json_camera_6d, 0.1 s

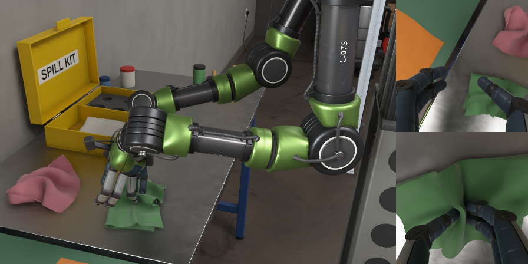R -162 169 1240, -4 90 43, 16 -42 90, 2, tips 0 -10 145, 12 10 146, -12 8 146. L -201 125 1029, -44 76 48, -12 -58 80, 46, tips 0 32 145, 12 -31 147, -12 -31 147. Base. Camera 713, 4 -90 -43
{"right": {"position": [-0.162, 0.169, 1.240], "rotation": [-0.987, -0.104, 0.126, 0.158, -0.417, 0.895], "gripper": 0.002, "thumb": [0.000, -0.010, 0.145], "index": [0.012, 0.010, 0.146], "middle": [-0.012, 0.008, 0.146]}, "left": {"position": [-0.201, 0.125, 1.029], "rotation": [-0.889, -0.299, -0.346, -0.117, -0.583, 0.804], "gripper": 0.046, "thumb": [0.000, 0.032, 0.145], "index": [0.012, -0.031, 0.147], "middle": [-0.012, -0.031, 0.147]}, "base": [0.000, 0.000, 0.000]}

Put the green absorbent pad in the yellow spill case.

{"right": {"position": [-0.160, 0.142, 1.227], "rotation": [-0.986, -0.104, 0.127, 0.159, -0.417, 0.895], "gripper": 0.000, "thumb": [0.000, 0.014, 0.132], "index": [0.012, -0.010, 0.137], "middle": [-0.012, -0.011, 0.137]}, "left": {"position": [-0.201, 0.125, 1.029], "rotation": [-0.889, -0.299, -0.346, -0.117, -0.583, 0.804], "gripper": 0.046, "thumb": [0.000, 0.032, 0.145], "index": [0.012, -0.032, 0.147], "middle": [-0.012, -0.031, 0.147]}, "base": [0.000, 0.000, 0.000]}
